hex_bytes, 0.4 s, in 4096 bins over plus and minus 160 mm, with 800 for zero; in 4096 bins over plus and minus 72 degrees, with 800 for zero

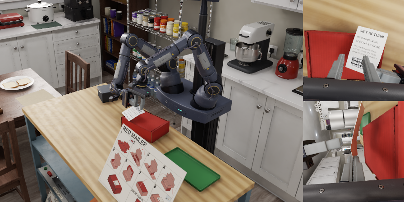R -70 942 1647, 61 9 -79, -6 100 6, 0. L -55 908 1584, -10 99 -8, -75 -2 66, 36. Base. Camera 1075, 1 48 88, 100 -2 0

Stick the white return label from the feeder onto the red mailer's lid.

6798158657FF72F7F4FFF82E8247EB8227EF7FAABF800800800
